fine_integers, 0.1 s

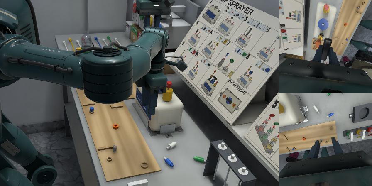R 443 -232 196, -1 -1 -100, 0 -100 1, 40. L 548 34 319, 1 1 -100, -100 1 -1, 21. Base. Camera 119 -933 689, 33 80 -50, 94 -35 7
44256,-23210,19638,31342,14,-84,3978,54816,3383,31883,-21981,22210,-41,2100,0,0,0

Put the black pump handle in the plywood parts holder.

48247,-19106,20638,31334,10,-18,3978,52222,8782,29883,-22042,22235,50,1198,-2,-5,-1
